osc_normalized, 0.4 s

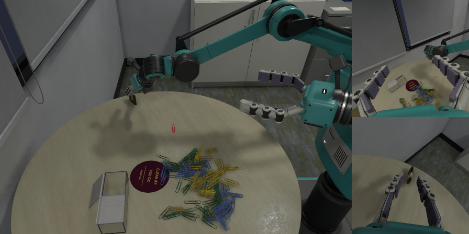R 856 -236 81, 38 -56 -73, -83 -56 0, 40. L 532 195 380, 86 -50 -8, -50 -87 -1, 116. Camera 693 663 703, 0 -76 -65, -100 1 -1

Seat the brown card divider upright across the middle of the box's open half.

[0.042, -0.073, -0.079, 0.000, 0.000, 0.000, 0.37, -0.002, 0.001, 0.001, 0.000, 0.000, 0.000, -1.00]
